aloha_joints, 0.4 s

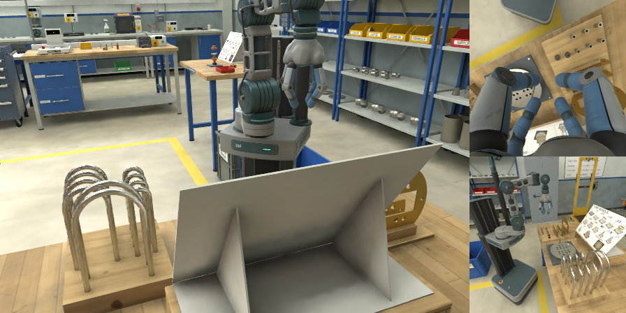R joints -26 -21 -12 102 9 91 -25, 396 260 319, 0 0 -100, 45 89 0, 40, tips 0 -30 158, 29 0 157, 0 29 157, -29 0 157. Torso joints 578. Base. Camera 1393 470 561, -86 -35 -37, -37 93 -2
[-0.462, -0.360, -0.217, 1.778, 0.149, 1.581, -0.433, 0.25, 0.000, -0.030, 0.158, 0.029, 0.000, 0.157, 0.000, 0.029, 0.157, -0.029, 0.000, 0.157, 0.578, 0.000, 0.000, 0.000]

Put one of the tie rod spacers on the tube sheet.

[-0.300, -0.614, -0.068, 1.712, 0.124, 1.499, -0.184, 0.25, 0.000, -0.030, 0.158, 0.030, 0.000, 0.157, 0.000, 0.030, 0.157, -0.030, 0.000, 0.157, 0.578, 0.000, 0.000, 0.000]
